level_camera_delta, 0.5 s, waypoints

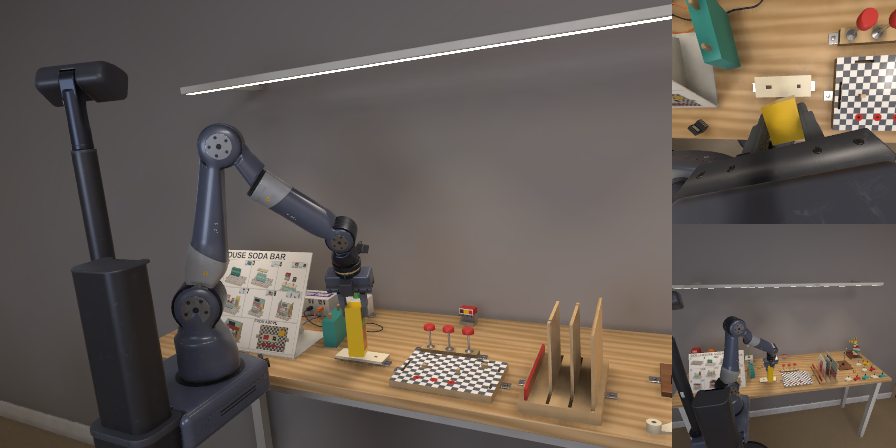R 2 462 1299, 7 95 30, 97 1 -25, 40. Base. Camera 618, -2 18 98, 100 10 0

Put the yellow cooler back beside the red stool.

R633488642500497500497
